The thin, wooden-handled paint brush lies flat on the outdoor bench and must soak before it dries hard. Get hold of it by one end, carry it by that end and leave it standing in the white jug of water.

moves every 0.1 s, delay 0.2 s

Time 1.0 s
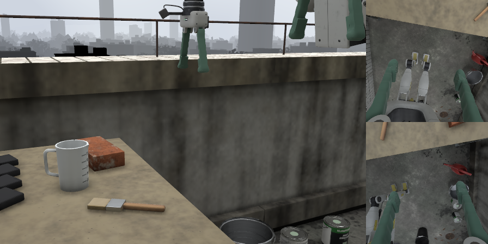C513 R507526534500600500458500591124e570428570 L563500421500600500458500591124e616417369

hold
R499503496500498500500
R497507490500495501500
R495512482501488503500
R494517476502478505489
R492521471502471507500
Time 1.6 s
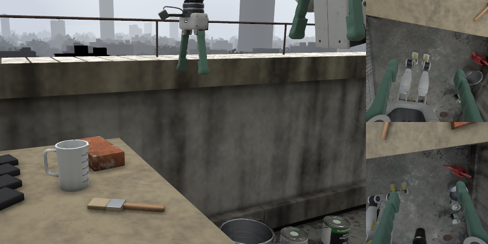C513 R506530529497600501446498584122e567429568 L563500421500600500458500591124e616417369

R491523468503467508484
R491525465504465508500
R490527464505465508480e477506480
R489529463506466508500e473511478
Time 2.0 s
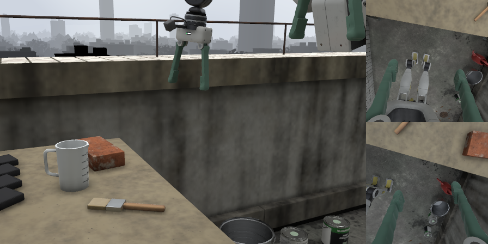C513 R502540515485599503413486548098e561429561 L563500421500600500458500591124e616417369

R488530463508466507478e470514477
R489531464509466507500e467523477
R488531464509466507481e466530478
R488532465510466507500e466534476
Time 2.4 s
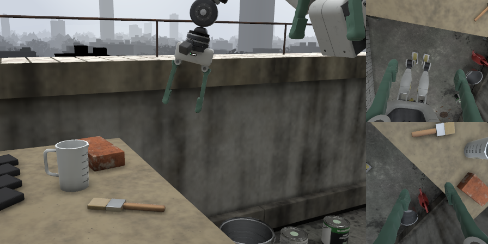C513 R498552501475597505403475503071e547435550 L563500421500600500458500591124e616417369

R488533466512467507488e467536473
R488534467513468507500e469539471
R488535468513468507497e473540471
R488536470514468507500e476544472
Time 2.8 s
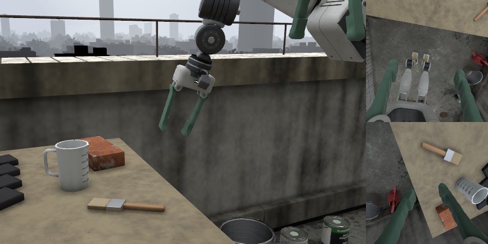C513 R492568484462592507421471446050e533450538 L563500421500600500458500591124e616417369

R488537473516468507500e479547472
R488537476517469507500e482549473
R488537479518470506500e486543473
R488537482517473506500e490545480
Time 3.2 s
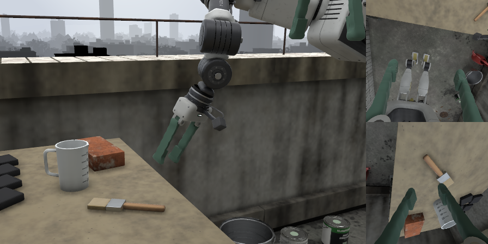C513 R487584472451587508457484411049e523470525 L563500421500600500458500591124e616417369

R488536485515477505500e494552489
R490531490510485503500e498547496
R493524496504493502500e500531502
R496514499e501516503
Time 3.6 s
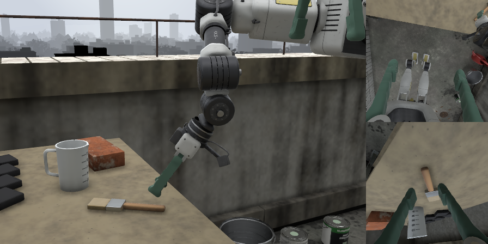C513 R482599467444582509485501401049e521490518 L562500421500600500458500591124e616417369

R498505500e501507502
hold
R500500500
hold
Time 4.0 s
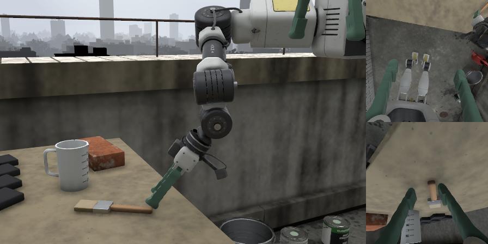C513 R481601466443582508486500401049e521495519 L563501421500600500458500591124e616417369

hold
R492501497499500500500
R481503494498500500491
R474506492497499499500
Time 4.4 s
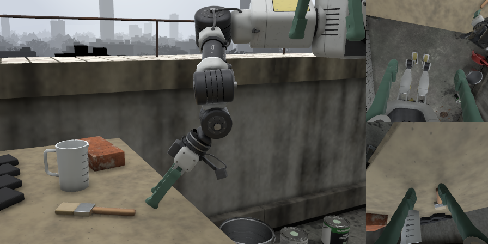C513 R480601466443582508486500401049e521495519 L563501421500600500458500591124e616417369

R473508491495498499488
R478511493495498500500
R485514497497499500500
R493511499
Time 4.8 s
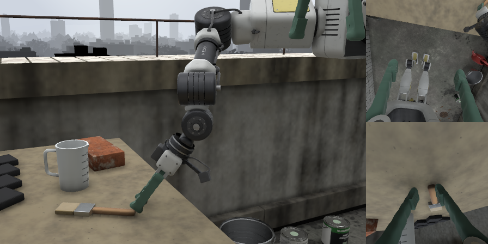C513 R469605462444583502487494401037e521496520 L562501421500600500458500591124e616417369

hold
R498503500499500501462
hold
R498503498499499500500
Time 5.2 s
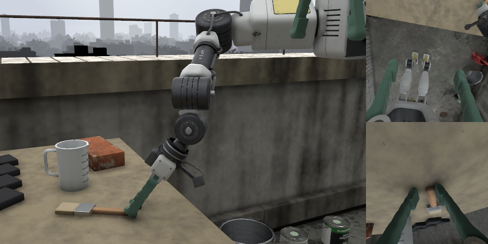C513 R468607463444583502487494401025e521497520 L563500421500600500458500591124e616417369

hold
hold
hold
hold
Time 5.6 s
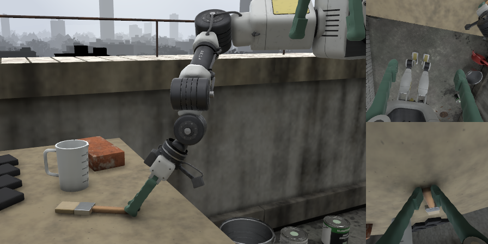C513 R467607462444583501488493401019e521497520 L563500421500600500458500591124e616417369

R500494500e500499504
R499484500e500493507
R497469502498503501500e500484510
R496457503496506501500e500477513
R494452507491512502500e502478518
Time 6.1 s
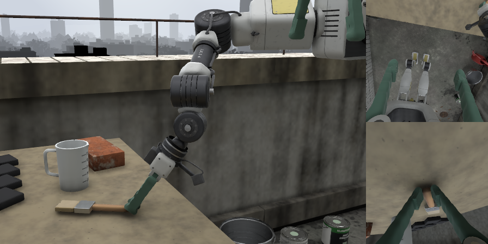C513 R467602462444583501488493401018e521494523 L562500421500600500458500591124e616417369

R490450509486518503500e503480524
R486450512482522503500e505482527
R483452515480523503500e507485528
R479451516478524504500e509480526
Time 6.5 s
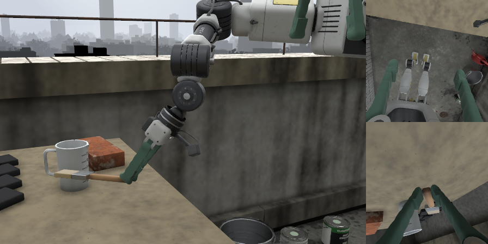C513 R463579466441580499464472411018e523486533 L563501421500600500458500591124e616417369

R479455519477525503500e509478526
R476457521476526502500e509484526
R475460523475527502500e510495526
R473462524473528502500
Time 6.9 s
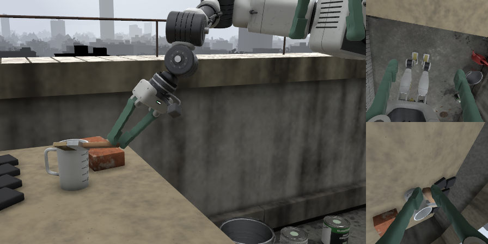C513 R454559474436576494439444444019e527478545 L563501421500600500458500591124e616417369

R472467524472527503500
R472469523472526503500
R474473523471525502500
R475476521470525501500
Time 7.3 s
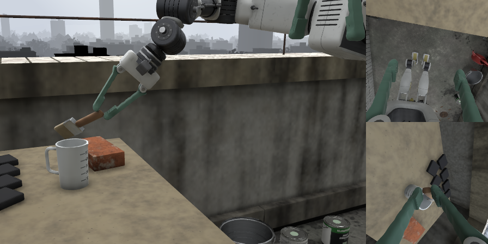C513 R442544485430571491429430499019e531477555 L562501421500600500458500591124e616417369

R476480521470525501500
R477483520470524501500
R478486519470523500500
R480489518469522500500e508502513
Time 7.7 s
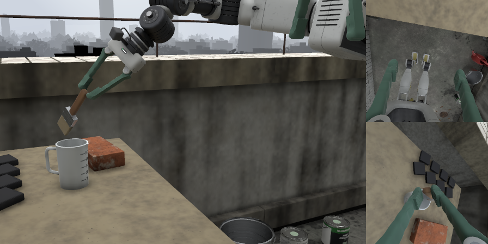C513 R431535494426565487439442555019e535479562 L563501421500600500458500591124e616417369

R481490517469522500500e506500512
R484492514469520499500e506503511
R486496513472518499500e505503509
R488496510479514499500e502501505
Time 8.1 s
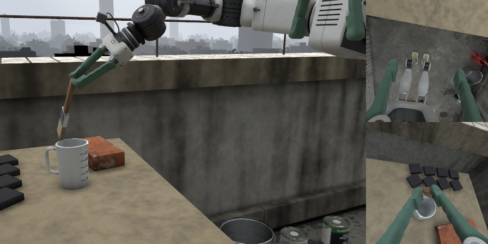C513 R424531500422560483460472587019e538480567 L563501421500600500458500591124e616417369

R490497509486509499500e501500503
R494499505493504500500
hold
hold
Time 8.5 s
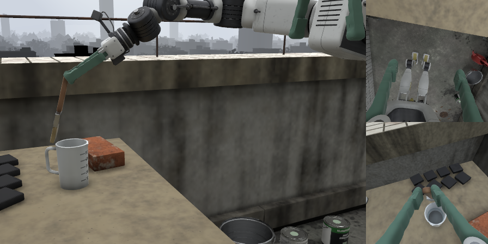C513 R419529505419556481477500597019e539481568 L563500421500600500458500591124e616417369

hold
R497494501500500497500
R494488501499501494500
R495486501499501492500
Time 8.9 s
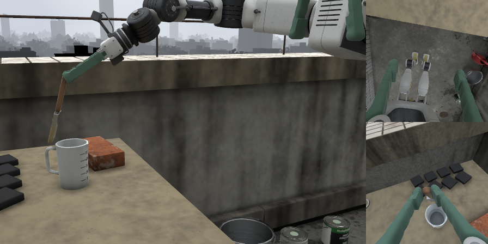C513 R418529505420557481477500597019e539480568 L563501421500600500458500591124e616417369

R498488502499500492500
R501492503500500492500
R503495504500500492500
R504497503499500492500
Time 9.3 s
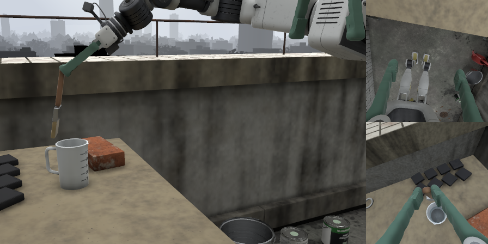C513 R417524506426565480478504597019e536475562 L563501421500600500458500591124e616417369

R504499503499500492500
R503501503500501492500
R501502503500501493500
hold
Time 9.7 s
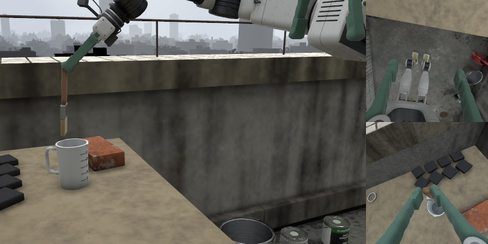C513 R419523507435573479478508597019e534471557 L563500421500600500458500591124e616417369

R500500500500500499500
hold
hold
R500507500
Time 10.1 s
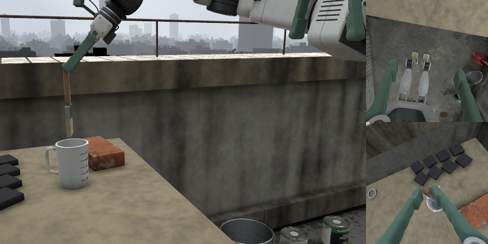C513 R419524508438576480479509597019e533470555 L563501421500600500458500591124e616417369

R501516500
R502526501
R503534502
R502542502
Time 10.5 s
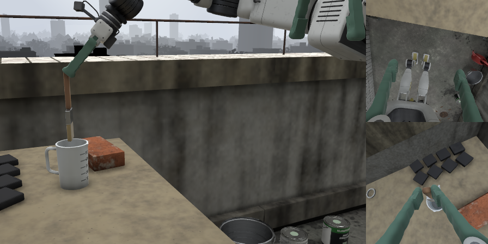C513 R419530508438576480479509597019e533473556 L563501421500600500458500591124e616417369

R500546500e499523505 Le500500501
R500544500e499521503
R500538500e498512500
R500529500e500506500
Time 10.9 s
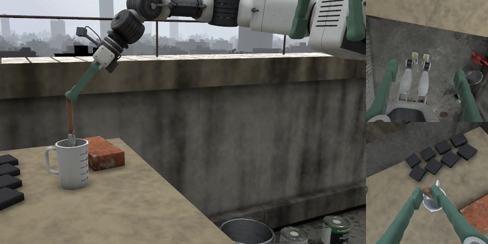C513 R420549508439576480479509597019e533482559 L563501421500600500458500591124e616417369

R501522500e499504499
R501515500e499502499
R500510499e499499498
R500505500
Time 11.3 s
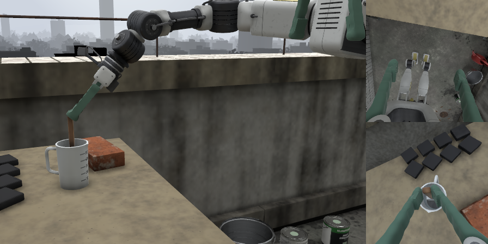C513 R420559508438576480479509597019e532484558 L563501421500600500458500591124e616417369

hold
hold
R500501500500500500518
R500501500
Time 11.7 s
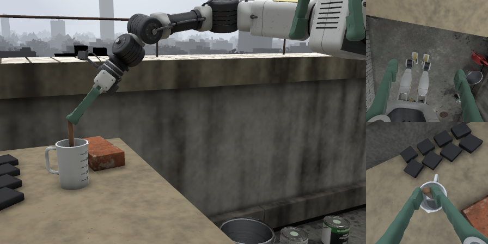C513 R420560508438576479479509597019e532483558 L563500421500600500458500591124e616417369

hold
hold
hold
hold
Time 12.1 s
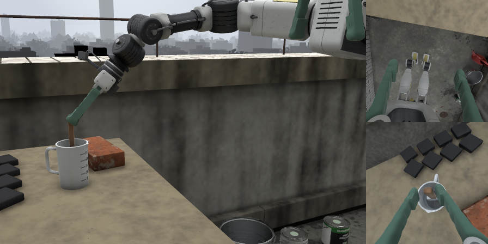C513 R420560508438576479479509597037e532483558 L563501421500600500458500591124e616417369

R502497501500500500514
R506491502
R510482504500500500540
R514473505500500500537
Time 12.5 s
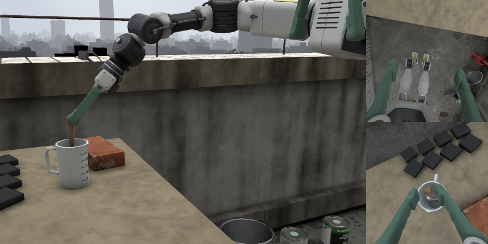C513 R422558509438576479479509597049e533483559 L562501421500600500458500591124e616417369

R518465506500500499540
R519460506500500499540
R518459506500500500540
R517460506
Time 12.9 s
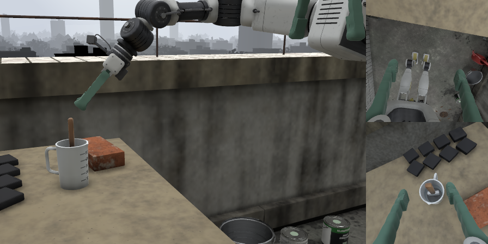C513 R429542511438576479479510597106e538477566 L563500421500600500458500591124e616417369

R513466505
R509476503
R505486501
R502494500
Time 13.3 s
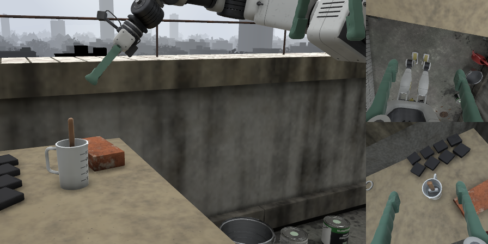C513 R434530513438576479479510597124e543472571 L563500421500600500458500591124e616417369

hold
hold
hold
hold
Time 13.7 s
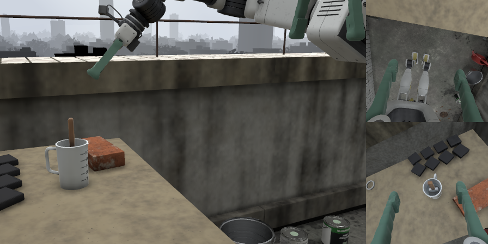C513 R435529513438576479479510597124e543471571 L563501421500600500458500591124e616417369

hold
hold
hold
hold
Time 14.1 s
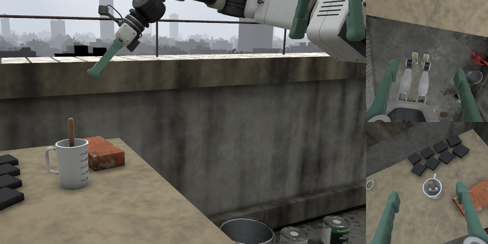C513 R435529513438576479479510597124e543471571 L563501421500600500458500591124e616417369

hold
hold
hold
hold
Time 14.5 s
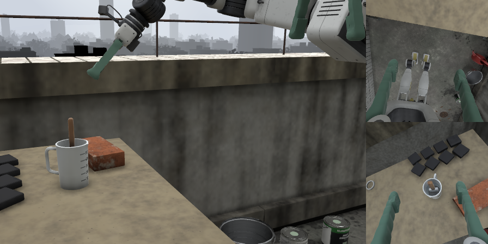C513 R435529513438576479479510597124e543471571 L563500421500600500458500591124e616417369

done
